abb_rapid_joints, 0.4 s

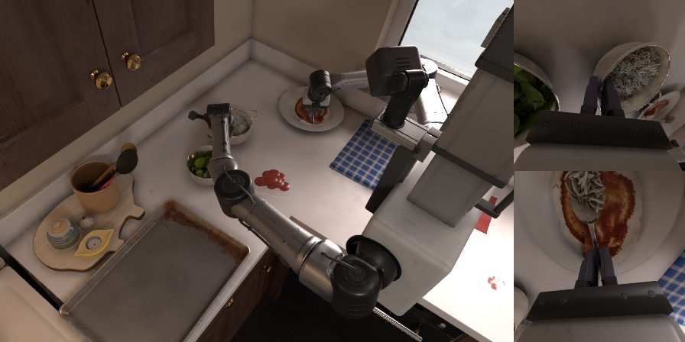R joints 89 62 -100 104 -111 83 100, 530 -405 990, 16 -27 -95, -82 -57 2, 9. L joints 80 -2 -83 43 81 -65 56, 700 -72 980, 23 -32 -92, 17 -92 36, 10. Torso joints 446. Base. Camera 40 642 1996, 35 -51 -78, -77 -63 7
T_ROB_R: MoveAbsJ [89.5,61.8,-100.5,103.6,-110.7,83.3,99.5], vmax, fine, tool0;
T_ROB_R: g_MoveTo 8.7;
T_ROB_L: MoveAbsJ [79.6,-2.2,-82.8,42.8,81.5,-64.8,55.7], vmax, fine, tool0;
T_ROB_L: g_MoveTo 10.2;
Set_torso [445.9];
Set_base [0.0,0.0,0.0];

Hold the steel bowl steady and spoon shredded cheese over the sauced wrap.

T_ROB_R: MoveAbsJ [89.9,60.6,-96.8,92.0,-92.6,87.0,86.7], vmax, fine, tool0;
T_ROB_R: g_MoveTo 0.3;
T_ROB_L: MoveAbsJ [79.5,-2.1,-82.7,42.8,81.5,-64.6,55.7], vmax, fine, tool0;
T_ROB_L: g_MoveTo 8.7;
Set_base [0.0,-0.1,0.0];
